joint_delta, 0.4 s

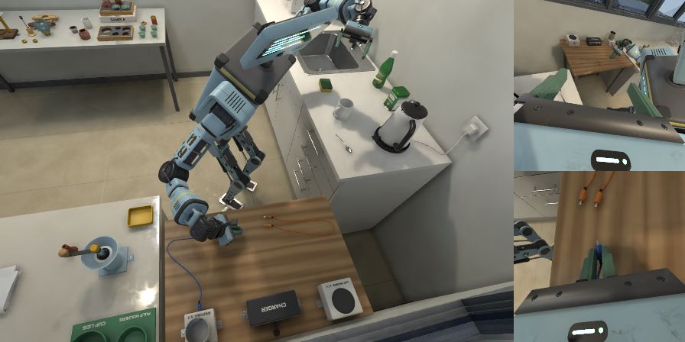R joints -6 47 53 98 -85 93 -72, 311 -564 43, 41 51 -76, 78 -62 1, 11. L joints 9 118 43 105 -3 61 -54, 414 199 494, 9 -92 -39, -99 -13 8, 110. Torso joints 406. Base. Camera 491 -896 1044, -21 53 -82, 89 46 7

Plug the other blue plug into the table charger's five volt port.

R525497504551444431683489 L501500500500500501500500 B500500500
